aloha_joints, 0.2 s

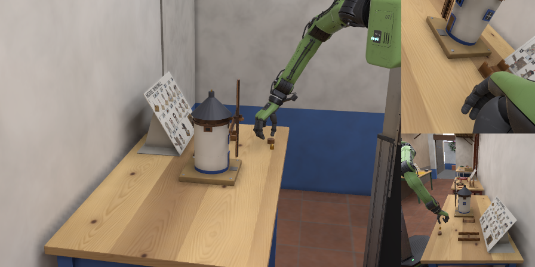R joints -57 61 73 17 68, 140 -547 868, -6 7 -100, 99 -11 -7, 34, tips 15 22 124, 24 71 125, 7 71 125, -10 40 66. Torso joints 890. Base. Camera 1477 1161 1643, -48 -81 -34, -86 51 0
[-0.988, 1.064, 1.271, 0.291, 1.190, 0.36, 0.015, 0.022, 0.124, 0.024, 0.071, 0.125, 0.007, 0.071, 0.125, -0.010, 0.040, 0.066, 0.890, 0.000, 0.000, 0.000]

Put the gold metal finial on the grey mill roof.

[-0.991, 1.021, 1.259, 0.282, 1.189, 0.36, 0.015, 0.022, 0.124, 0.024, 0.071, 0.125, 0.007, 0.071, 0.125, -0.010, 0.040, 0.066, 0.890, 0.000, 0.000, 0.000]
